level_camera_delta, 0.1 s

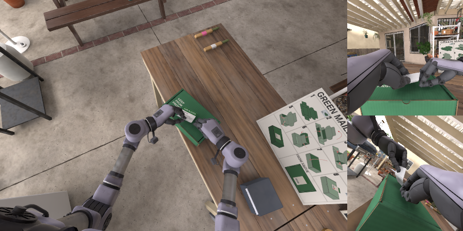R 111 725 233, -42 74 53, -46 -67 58, 0, tips 15 46 122, 21 54 126, 5 50 125, -12 43 57, -28 40 52. L 42 677 251, 76 64 5, -38 51 -77, 0, tips 15 -39 124, 21 -50 125, 5 -49 125, -11 -40 62, -27 -38 56. Base. Camera 811, 0 93 36, 100 0 0

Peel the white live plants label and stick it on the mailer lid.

R499504500499500500500t501501500i499492497m500497498r500499502l500499502 L510494513495503506500t502486495i499507497m500505497r500500497l500500499 B500500500
